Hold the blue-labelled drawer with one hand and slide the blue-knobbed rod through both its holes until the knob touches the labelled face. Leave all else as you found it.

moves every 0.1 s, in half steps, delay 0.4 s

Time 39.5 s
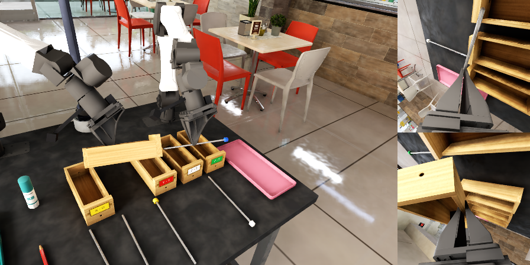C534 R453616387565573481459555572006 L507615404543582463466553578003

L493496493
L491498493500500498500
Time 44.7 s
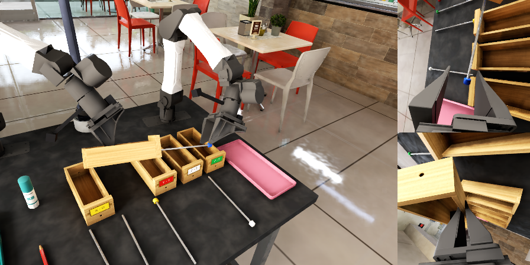C534 R453616387565574481458555572006 L517618408475568431466561572050

hold
hold
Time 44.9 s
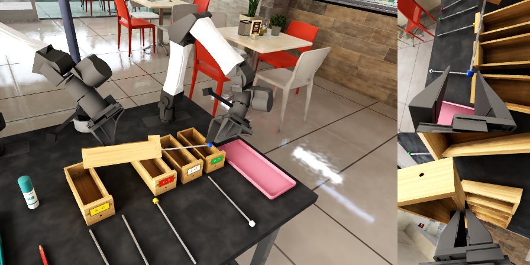C534 R453616387565574481458555572006 L520618409466562429465562571050

L495512505
L489524508500500500480
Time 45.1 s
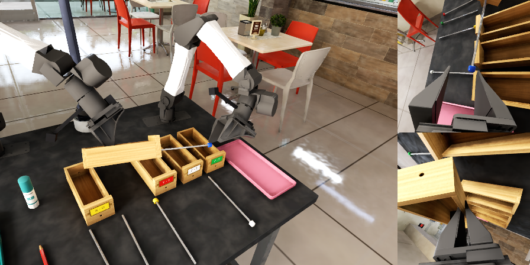C534 R453616387565574481458555572006 L521618410464560429465562570050

L486526502
L491518495
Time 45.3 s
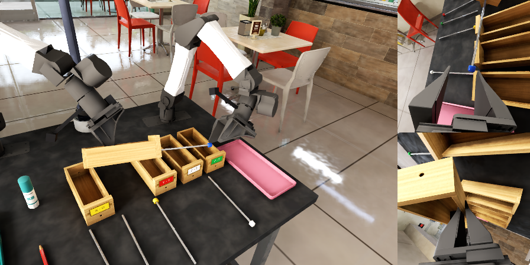C534 R453616387565574481458555572006 L521619410464560429465562570050

hold
hold
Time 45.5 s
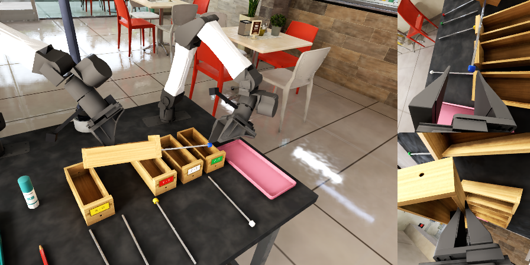C534 R453616387565574481458555572006 L520620410464560429465562570050

L500502498
L500502498500500500470
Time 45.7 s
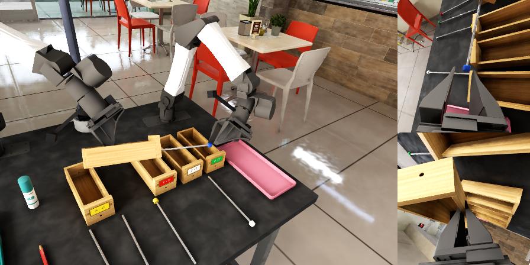C534 R453616387565574481458555572006 L519622410464560429465562570030

hold
hold
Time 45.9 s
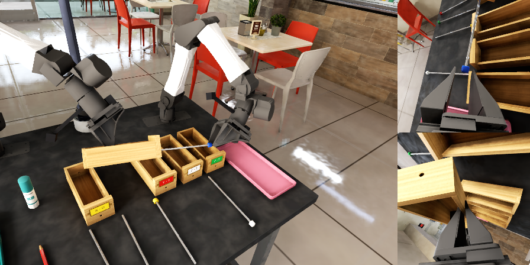C534 R453616387565574481458555572006 L519623410464560429465562570030

hold
hold
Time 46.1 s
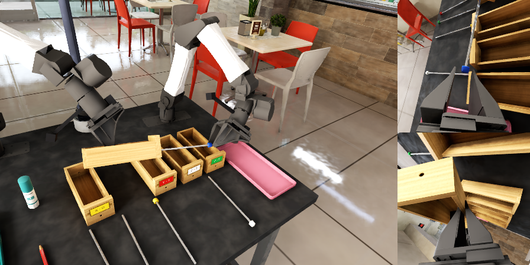C534 R453616387565574481458555572006 L519623410464560429465562570028

hold
L474498490
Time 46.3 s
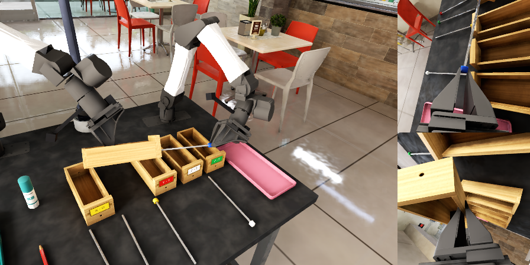C534 R453616387565574481458555572006 L519623410464560429465562570012

L448494478
L432490471502500500500
L424488468500500500500
L426486468
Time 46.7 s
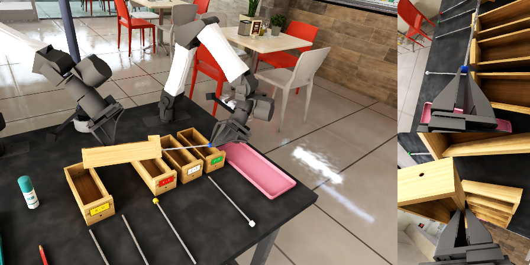C534 R453616387565574481458555572006 L519623409464560429465562570012

L412480470500504510500
L398474472
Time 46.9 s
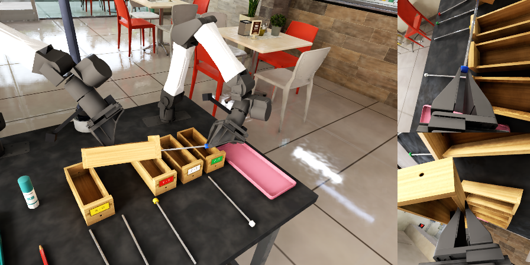C534 R452616386564574480458555572006 L514623407465561429466562571012

L387470478496514523500
L382464485492518528500
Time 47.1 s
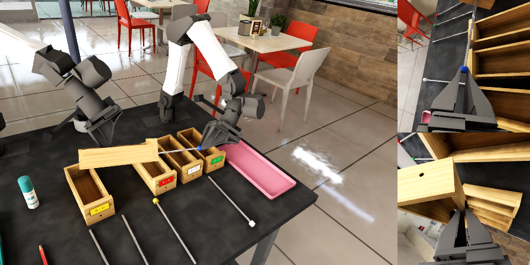C534 R450617385560576478458555572006 L510623404471564429468563570012

L383460493
L391458502
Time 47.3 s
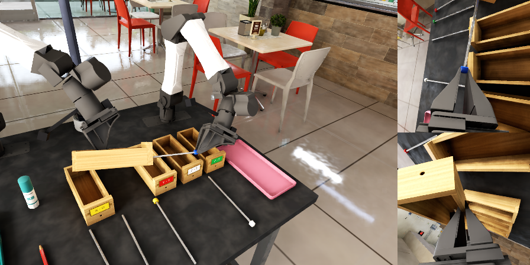C534 R447618383556578474458555572006 L507624400477567429469564571012

hold
hold
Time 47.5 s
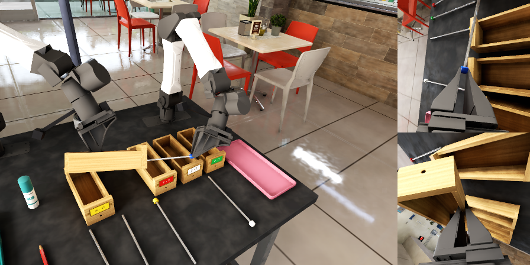C534 R444619381552580470458554573006 L504625397484569430469564570012

hold
L425450523490530536500
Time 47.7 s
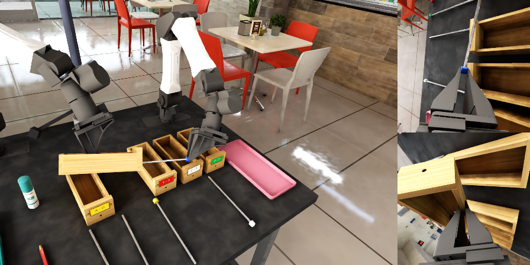C534 R442619381549581468458554573006 L502625395488571430469564570012

L443446534495524529500
L459444537498520523500
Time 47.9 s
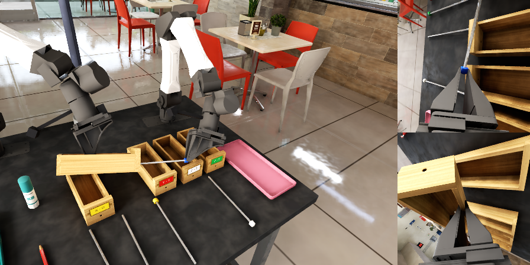C534 R441620381548581468458554573006 L501625395489571431468564570012

L471446535497516519500
L481450533498512514500
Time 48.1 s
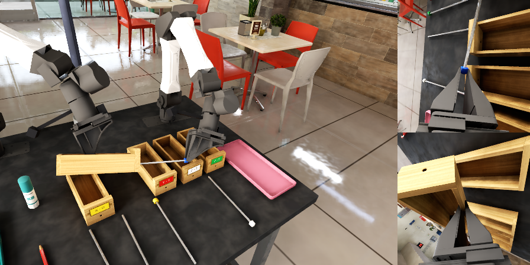C534 R441620381548581468458554573006 L501625395489571431468563571012

L504460534503502504500
L515468530504498497500
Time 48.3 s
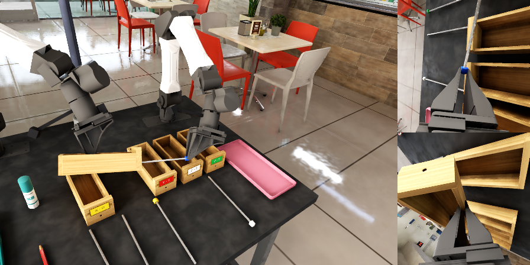C534 R443619382551581470458553573006 L503624398492574433469562572012

L525476530507496491500
L533482527508492489500
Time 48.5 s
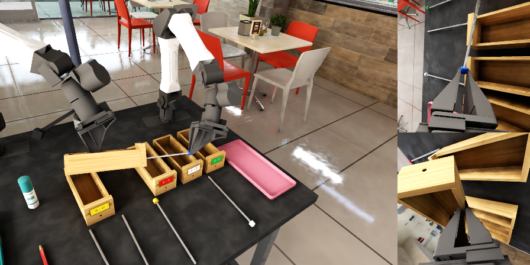C534 R448618384558578476458554573006 L503620401491575434469560574012

L534486523508492487500
L531494515506494487500
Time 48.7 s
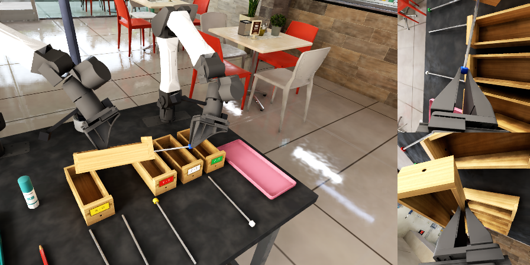C534 R450617385561576478458554573006 L506617404493577436469560574012

L524498508504496489530
hold
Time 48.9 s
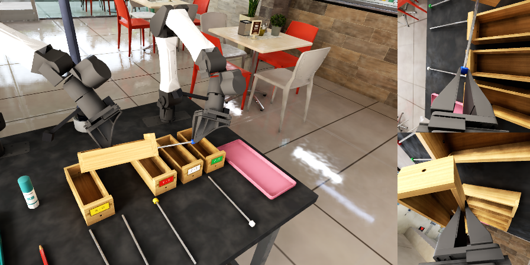C534 R452617386563575480459554573006 L508615407496578437469559575012

hold
hold
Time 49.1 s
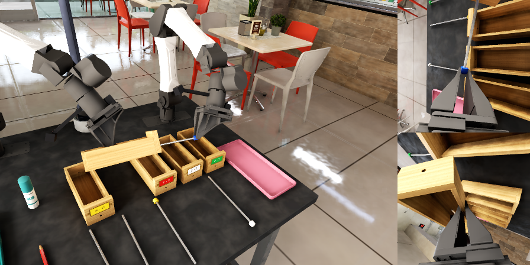C534 R453616387565573482459555573006 L510614409499579439469558576012

hold
L508502499495508505500
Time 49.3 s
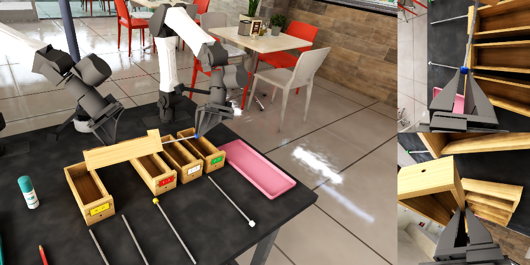C534 R453616387566573482459555573006 L511613410501580440469558576038

L508502501490516516500
L506502501487520522500
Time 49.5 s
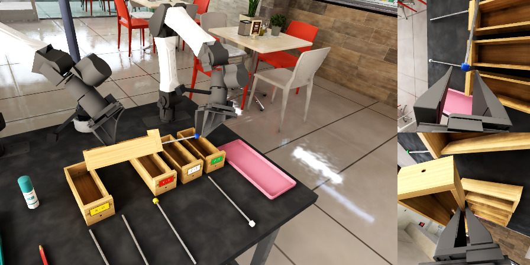C534 R453616387566573482459555573006 L512614410502580440469557576042

L505502503488522526500
L505502503488522526500
